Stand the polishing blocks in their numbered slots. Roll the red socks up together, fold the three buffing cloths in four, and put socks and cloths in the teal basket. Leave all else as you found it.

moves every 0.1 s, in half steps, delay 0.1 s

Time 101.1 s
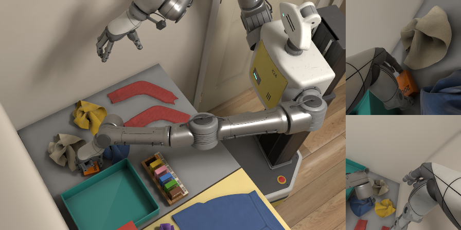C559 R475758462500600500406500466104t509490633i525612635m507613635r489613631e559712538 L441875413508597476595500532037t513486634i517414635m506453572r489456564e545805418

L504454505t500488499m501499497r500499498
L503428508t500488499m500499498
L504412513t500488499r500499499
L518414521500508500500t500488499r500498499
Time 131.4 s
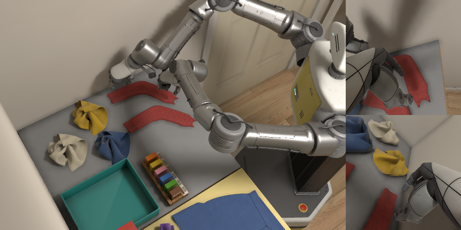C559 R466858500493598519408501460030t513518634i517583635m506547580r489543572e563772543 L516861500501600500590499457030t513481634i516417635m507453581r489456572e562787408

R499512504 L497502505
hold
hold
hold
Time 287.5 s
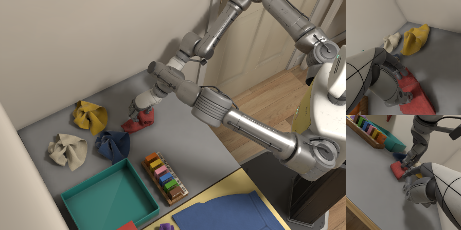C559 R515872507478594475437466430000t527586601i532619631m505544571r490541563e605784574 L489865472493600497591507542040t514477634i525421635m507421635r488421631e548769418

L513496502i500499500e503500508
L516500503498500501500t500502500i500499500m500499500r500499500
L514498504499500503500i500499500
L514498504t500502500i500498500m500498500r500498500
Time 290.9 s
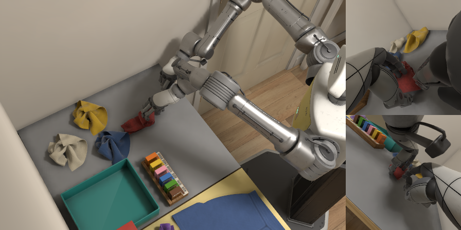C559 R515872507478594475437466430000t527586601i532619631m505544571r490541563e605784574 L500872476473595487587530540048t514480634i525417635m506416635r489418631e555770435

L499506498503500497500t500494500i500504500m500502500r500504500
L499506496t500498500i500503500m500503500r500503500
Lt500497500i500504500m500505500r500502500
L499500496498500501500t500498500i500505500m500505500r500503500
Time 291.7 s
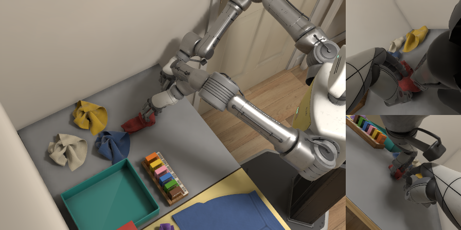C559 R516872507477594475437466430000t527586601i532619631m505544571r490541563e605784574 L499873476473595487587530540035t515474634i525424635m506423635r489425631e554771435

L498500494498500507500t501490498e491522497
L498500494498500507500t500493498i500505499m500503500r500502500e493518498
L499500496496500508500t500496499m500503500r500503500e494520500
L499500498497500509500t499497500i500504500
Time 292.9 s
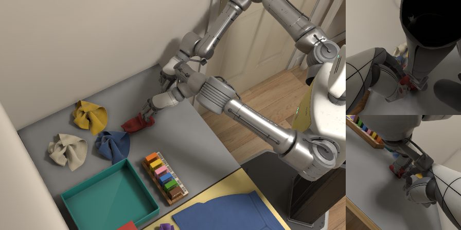C559 R516872506478594475437466430000t527586601i532619631m505544571r490541563e605784574 L497874475462591483582542538011t517460632i524434635m506431635r489434632e552776435

Lt500495499i500505499m500503500r500503499
Lt500495499i500504499
R503498495501500502500 Lt500495499
Lt500494498i499505499m500503499r500503500
Lt500494498
Lt500494498m500503499
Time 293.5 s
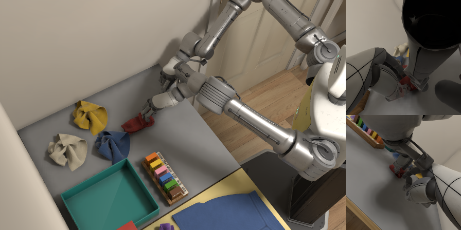C559 R515872506477594475437466430000t527586601i532619631m505544571r490541563e604783574 L497874475462591483582542538009t517459633i525435635m506433635r489436631e552776435

Lt500494498m500503499
Lt500494498
Lt500494498
Lt500494498m500503499
Lt500494498
Lt500494498
Lt500494498
Lt500494498
Lt500494498
Lt500494498
Lt500494498
Lt500494498
Lt500494498
Lt500494498
R499504498500500500500 L499496498t500494498
R494512502e512566523 L499490498501500496500t500494498
R492518507e518594530 L497484499502500493500t500494498
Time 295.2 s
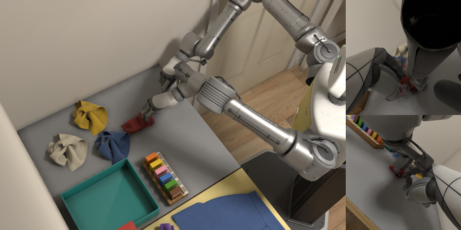C559 R515872506477594474437466430000t527586601i532619631m505544571r490541563e605785574 L497873474462591483582542538008t517459632i524436635m506434635r489437632e552776434

R491518510e525606530 L499484498504498492500t500494498
R495516510e519584519 L499484496504498492500t500494498
R499512511501504502500e510542509 L499484496504500492500t500495499
R505504509e508518506 L496484495506500487500t500495499
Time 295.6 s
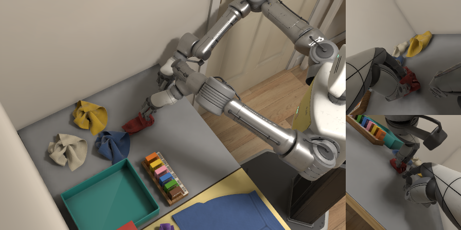C559 R513876509477594475437466430000t527586601i532619631m505544571r490541563e609802580 L496871475467593484584537539007t517459632i524436635m506435635r489438632e552774432

R511498509500506500500e510506509 L496484493511500477500t500495499r500501500
R516496509500506500500e516510509 L493486492514500472500t500494498i500505498m500503499r500502500
R516498509500506500500e516516511 L493488492515500470500t500494498
R516496509500506500500 L492486494515500470500t500494498i500505499
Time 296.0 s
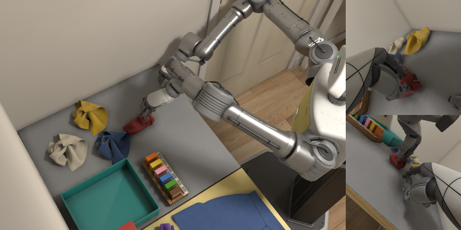C559 R514876512476594476434466433000t527586601i532619631m505544571r490541563e612804582 L496868474480598490588522541007t517458633i524437635m506435635r489439632e549771424

R518500509500506500500 L492490494515500470500t500494498
R516496509500508500500 L491486492514500472500t500494498
R518498509500506500500 L491490492513498475500t500493498
R516498509499506503500 L490492491513498477500t500493498
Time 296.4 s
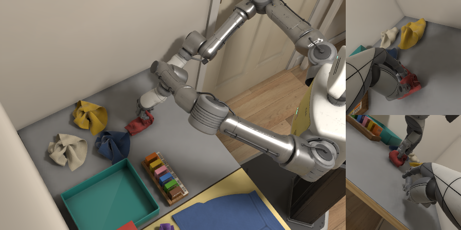C559 R517876515476594477431466436000t527586601i532619631m505544571r490541563e618809585 L495866474501600500591499542006t517459633i525438635m506436634r489440632e545773413

R514496510499506503500 L491492492513498477500t500493498
R514498510500506500500 L490494491513498477500t500493498m500503500r500501500
R514496510500506500500 L491494492513498477500t500493498
R516498511500506500500 L490494491513498475500t500493497i499505498
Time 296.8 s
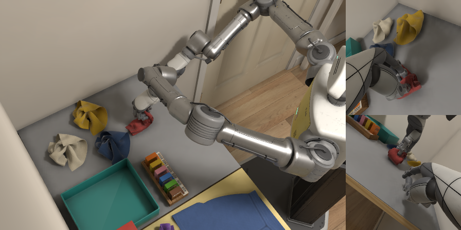C559 R520876517474594478429466439000t527586601i532619631m505544571r490541563e623813587 L493865473518598508588480543006t517458633i525438635m506436635r489440632e542777406

R515496512500506500500 L491494492513498475500t500492498m500503499r500501500
R511498509500506500500 L490496491512498479500t500492498
R507498502 L490502491511496482500t500492498i499505499
L490504489509496484500t500492497
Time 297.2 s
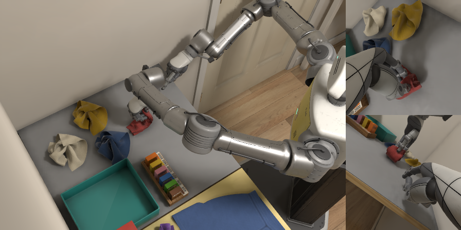C559 R522875520473594479426466442000t527586601i532619631m505544571r490541563e628816589 L492864472534593517582462542005t517459633i525438635m506437635r489441632e540783402

L490506491509498484500t500492497m500503499r500501500
L490504491509498484500t500491497i499506498
L490504491509498484500t500491497
L490504491509498484500t500491497
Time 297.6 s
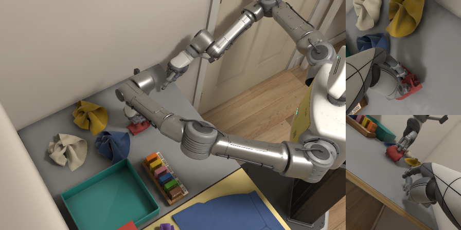C559 R522875520473594479426466443000t527586601i532619631m505544571r490541563e628816589 L490865471544587523576450541005t517459633i524438635m506437635r489442632e539789400

L492506490510498486500t501491497
L492506490507498489500t501491497
L492508490t501491497
L493508492t501491497
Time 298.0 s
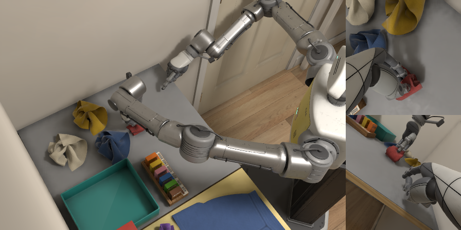C559 R522876520473594479426466443000t527586601i532619631m505544571r490541563e628816589 L488866469552580529570440539005t517459633i524438635m506438635r489442632e538795400

R504498499 L494508494t501491497
L493508492t501491497
L493508492t501491497
R501498497 Lt501491497
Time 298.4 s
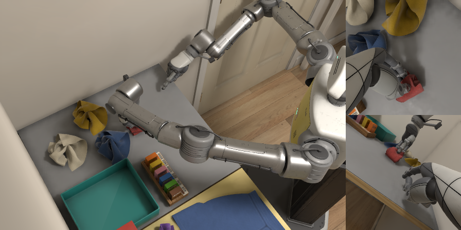C559 R523875520473594479426466443000t527586601i532619631m505544571r490541563e628816589 L486868468553580529570440539004t517459633i524438635m506438635r489442632e538797401

L501500496t501491497
Lt501491497
L501498497t501491497
Lt501491497
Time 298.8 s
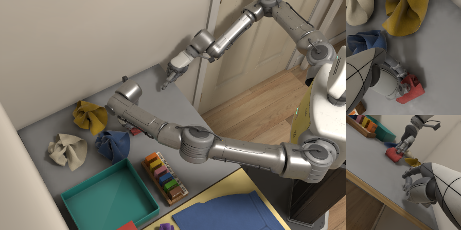C559 R523875520473594479426466443000t527586601i532619631m505544571r490541563e628816589 L485869468553580529570440539004t517459633i524438635m506438635r489442632e538797401

Lt501491497
Lt501491497
Lt501491497
Lt501491497
R500498500 Lt501491497
Lt501491497
Lt501491497
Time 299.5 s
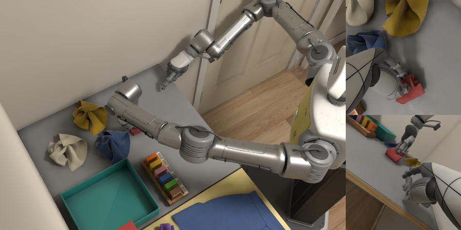C559 R522876520473594479426466443000t527586601i532619631m505544571r490541563e628816589 L485869468553580529570440539004t517459633i524438635m506438635r489442632e538798402

Lt501491497
Lt501491497
Lt501491497
Lt501491497
Lt501491497
Lt501491497
Lt501491497
Lt501491497
Lt501491497
Lt501491497
Lt501491497
Lt501491497
Lt501491497
Lt501491497
Lt501491497
Lt501491497
Lt501491497
Lt501491497
Lt501491497
Lt501491497
Lt501491497
Lt501491497
Lt501491497
Lt501491497
Lt501491497
Lt501491497
Lt501491497
Lt501491497
Lt501491497
Lt501491497
Lt501491497
Lt501491497
Lt501491497
Lt501491497
Lt501491497
Lt501491497
Lt501491497
Lt501491497
Lt501491497
Lt501491497
Lt501491497
Lt501491497
Lt501491497
Lt501491497
Lt501491497
Lt501491497
Lt501491497
Lt501491497
Lt501491497
Lt501491497
Lt501491497
Lt501491497
Lt501491497
Lt501491497
Lt501491497
Lt501491497
Lt501491497
Lt501491497
Lt501491497
Lt501491497
Lt501491497
Lt501491497
Lt501491497
Lt501491497
Lt501491497
Lt501491497
Lt501491497
Lt501491497
Lt501491497
Lt501491497
Lt501491497
Lt501491497
Lt501491497
L501500496t501491497
L500502494t501491497
L500504494499500503500t501491497
L499502496t501491497
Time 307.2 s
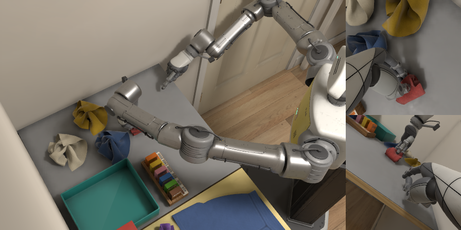C559 R522876521473594479426466443000t527586601i532619631m505544571r490541563e628816589 L485869467553580529570440539004t517459633i524438635m506438635r489442632e538798402

L499502496t501491497
L499502496499500503500t500492497
Lt500495499i500504499m500502500r500499500
L501496497497500505500t499501500i500499500m500499500r500495500
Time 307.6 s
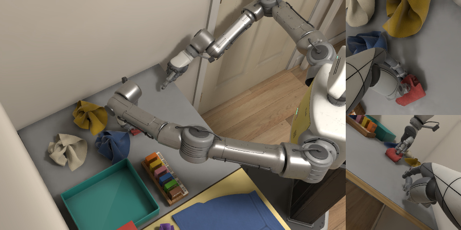C559 R522875521473594479426466443000t527586601i532619631m505544571r490541563e628816589 L484870467551581528571442539005t517459633i524438635m506438635r489442632e538798402

Lt499504501i501497500m500498500r500493500
L503494497t499504500m500498500
Lt499506500i500495500m500496500r500495500
L504494499i500498500m500498500r500498500
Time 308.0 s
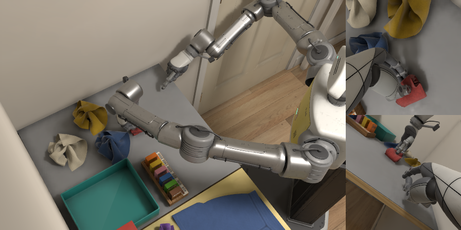C559 R522875521473594479426466443000t527586601i532619631m505544571r490541563e628816589 L484870467550582527572443540011t516463634i525436635m506436635r489435632e538797401

Lt499504500i500496500m500496500r500496500
L504494499
L503496497496500508500t500503500i500496500m500496500r500496500
L501494496492500515500
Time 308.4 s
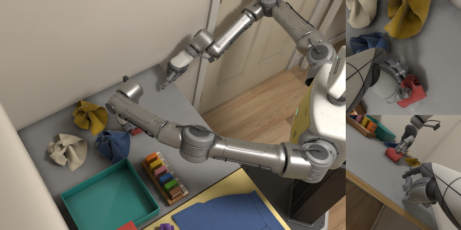C559 R522876521473594479426466443000t527586601i532619631m505544571r490541563e628816589 L484869467549583527572444540020t516468634i525431635m506431635r489431632e538797401

L498494494491500518500t499503500i500497500m500496500r500496500
L498494494491500516500
L498496494492500515500t499503500i500497500m500497500r500496500
L499498496491500516500m500498500
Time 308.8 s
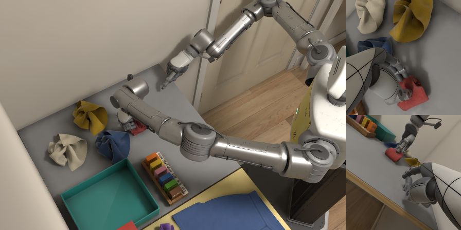C559 R522875521473594479426466443000t527586601i532619631m505544571r490541563e628816589 L483869466539589522578455543027t515471634i525428635m506427635r489427632e539792401

L499496496488500521500
L501498497486500526500t500502500i500498500m500499500
L503498497484500529500m500499500
L503498497484500529500m500498500r500499500
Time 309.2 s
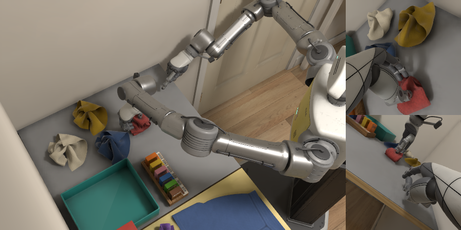C559 R522876521473594479426466443000t527586601i532619631m505544571r490541563e628816589 L482869466527595515583469546031t515473634i525426635m506425635r489425632e539787402

L501498497486500526500t500501500m500499500
L501498497486500526500
L504498499486500526500
L504496501486500526500t500501500i500499500m500499500r500499500
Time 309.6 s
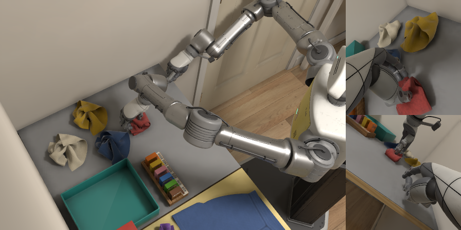C559 R522876521473594479426466443000t527586601i532619631m505544571r490541563e628816589 L481869465506600504587493548034t514475634i525424635m506424635r489424632e541781406

L506496500486500526500
L504496501486500526500t500502500i500498500m500499500r500498500
L506496500485500524500m500499500
L504496501488500521500
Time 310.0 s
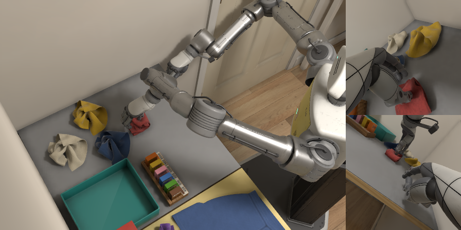C559 R522875521473594479426466443000t527586601i532619631m505544571r490541563e628816589 L481869465488599494587514548037t514476634i525423635m506423635r489422632e544777413

L504498499492500513500
L501498497
hold
hold
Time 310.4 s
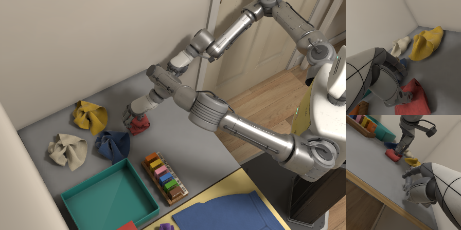C559 R522875521473594479426466443000t527586601i532619631m505544571r490541563e628816589 L481868465480597489585523547038t514476634i525422635m506422635r489422632e546776418

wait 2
L501494497503500495500t500502500i500499500m500499500r500499500
L501488497506500492500t500503500i500498500m500498500r500498500
L501486497507500489500
L501486497505500490500t500502500m500498500
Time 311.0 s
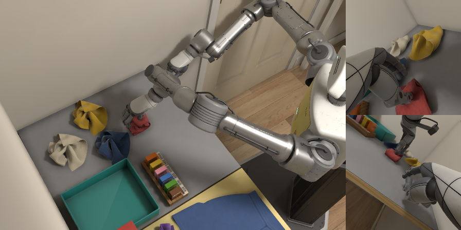C559 R522876521473594479426466443000t527586601i532619631m505544571r490541563e628816589 L481867465484598491586518547041t514478634i525421635m506421635r489420632e545775417

L501484496506500492500
L501484497506500492500i500499500r500499500
L501484497506500492500m500499500
L501486497504500492500t500501500i500498500m500498500r500498500
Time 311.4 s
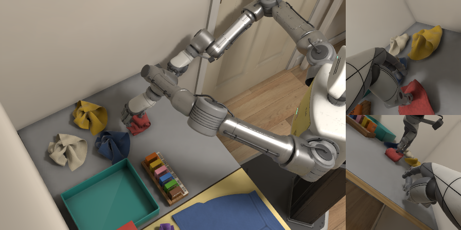C559 R522875521473594479426466443000t527586601i532619631m505544571r490541563e628816589 L481864465490599494587511548044t514479634i525420635m506420635r489419632e545774413

L504490499503500495500t500502500i500497500m500497500r500497500
L507494502i500498500m500498500
L509496501t499504500i500497500m500497500r500496500
L509496501t500502500i500499500m500499500r500499500
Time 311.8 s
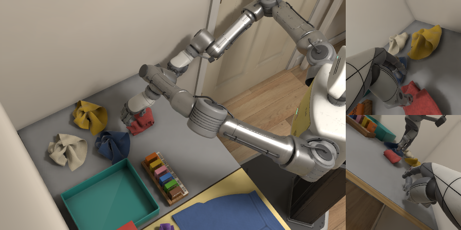C559 R522876521473594479426466443000t527586601i532619631m505544571r490541563e628816589 L482863466493600496587508548048t513481634i525417635m507417635r489416632e544774411

L509498501t499504500i500496500m500496500r500496500
L507498502t500501500i500498500m500499500r500499500
L507498502502500499500t499504500i500495500m500496500r500496500
L509496501t500501500i500499500m500499500r500499500
